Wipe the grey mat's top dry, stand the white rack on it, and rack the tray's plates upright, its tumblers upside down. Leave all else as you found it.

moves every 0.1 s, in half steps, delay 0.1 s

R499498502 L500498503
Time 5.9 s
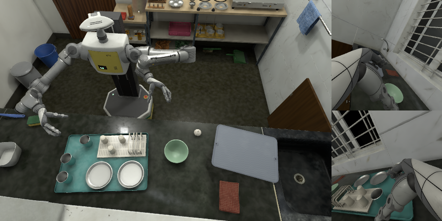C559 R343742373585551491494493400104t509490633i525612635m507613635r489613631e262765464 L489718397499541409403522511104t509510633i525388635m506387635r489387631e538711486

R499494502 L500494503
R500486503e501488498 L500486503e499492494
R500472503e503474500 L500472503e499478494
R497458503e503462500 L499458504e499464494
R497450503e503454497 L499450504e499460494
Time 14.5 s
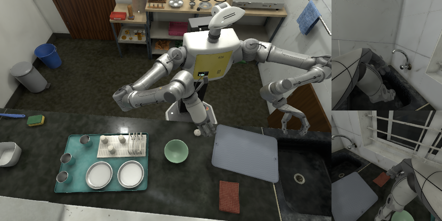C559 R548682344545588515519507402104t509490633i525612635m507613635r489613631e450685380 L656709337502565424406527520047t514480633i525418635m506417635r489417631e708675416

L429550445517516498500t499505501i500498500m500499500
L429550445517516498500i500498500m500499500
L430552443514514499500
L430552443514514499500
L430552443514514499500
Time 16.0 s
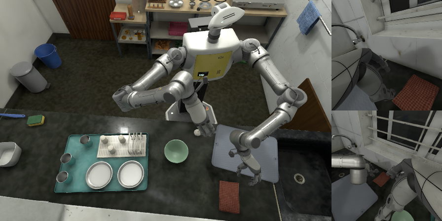C559 R547683344545588515520507402104t509490633i525612635m507613635r489613631e450685380 L600751291487591461424516563047t513481634i525417635m506417635r489417631e658692377

L441544452511512499500
L455534463508510499500
L472522477504506501500
L491510492
hold
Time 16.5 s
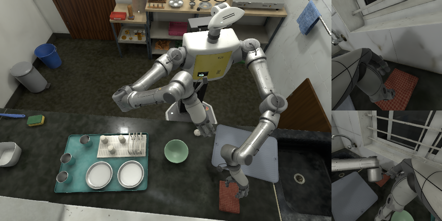C559 R547683344545588515520507402104t509490633i525612635m507613635r489613631e450685380 L586762280485595472430510571047t513481634i525417635m506417635r489417631e638698373

hold
hold
hold
hold
R503496505 L502496504
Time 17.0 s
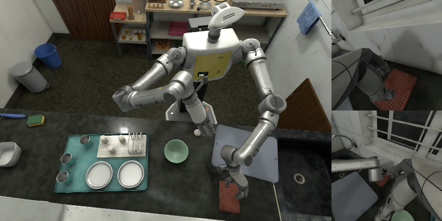C559 R548682344545588515520507402104t509490633i525612635m507613635r489613631e450685380 L586762280485595472430510571047t513481634i525417635m506417635r489417631e637698373

hold
hold
hold
hold
L503512497502500501500
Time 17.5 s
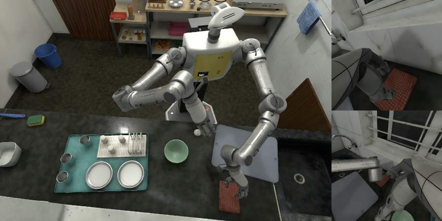C559 R548682344545588515520507402104t509490633i525612635m507613635r489613631e450685380 L586762280485595472430510571047t513481634i525417635m506417635r489417631e638698373

L504530488503498503500
L505548481505498504500
L504556480505496504500
L504554485
L503546493502498501500
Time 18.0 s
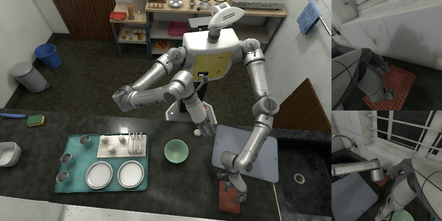C559 R548682344545588515520507402104t509490633i525612635m507613635r489613631e450685380 L587773276483595475429506570047t513481634i525417635m506417635r489417631e631703374

L504536498
L502528501
L503522503
L502522504
hold
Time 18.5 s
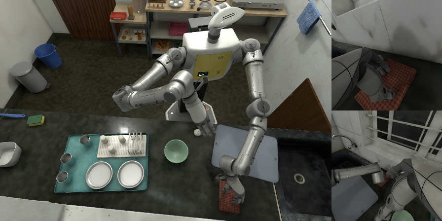C559 R548682344545588515520507402104t509490633i525612635m507613635r489613631e450685379 L587781274483595475429505570047t513481634i525417635m506417635r489417631e626709375

hold
hold
Lt500499500i500501500m500501500r500502500
Lt501496500i500504500m500505500r500505500
hold
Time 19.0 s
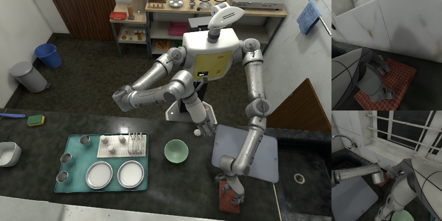C559 R548682345545588515520507402104t509490633i525612635m507613635r489613631e450685379 L587782274483595475429505570046t514480634i525418635m506418635r489417631e625709375

Li500504500m500505500
Lt500497500i500504500m500505500r499504500
L502508504t500497500m500505500r499504500
Li500504500m500505500r499504500
Lt500497500i500504500m500505500r500504501
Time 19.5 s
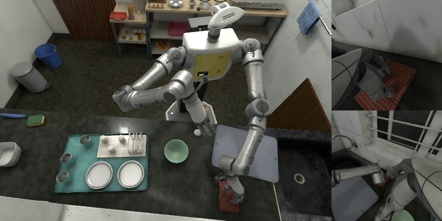C559 R548682345545588515520507402104t509490633i525612635m507613635r489613631e450685379 L587782274483595475429505570035t514476634i525424635m506425635r489422631e625709375

Lt500497500m500505500r500504501
Li500504500m500505500r500504501
Lt500497500i500504500m500505500r500505500
Lt500497500m500505500r499505500
Lt501497500i500504500m500505500r499505500
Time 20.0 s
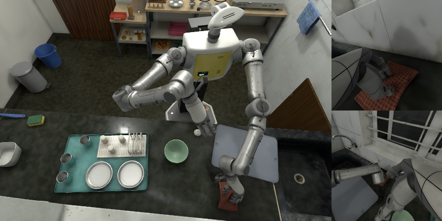C559 R548682345545588515520507402104t509490633i525612635m507613635r489613631e450685379 L587782274483595475429506570025t515473634i525430635m506432635r489428631e625709375

Lt501496500i500504500m500505500
Li500504500m500505500r500504501
Lt501496500i500504500m500505500r500503501
Li500504500m500505500r500503501
Lt501496500i500504500m500505500r500504501
